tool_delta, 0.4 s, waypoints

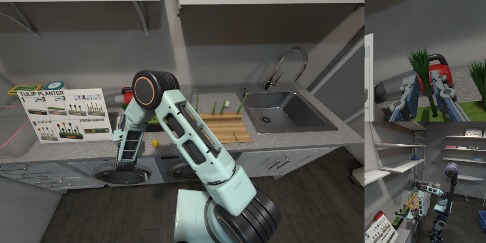R -299 495 468, -24 0 97, 97 0 24, 22. Base. Camera 651, 0 77 64, 100 0 0

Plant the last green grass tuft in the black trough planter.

R469500500500500500487
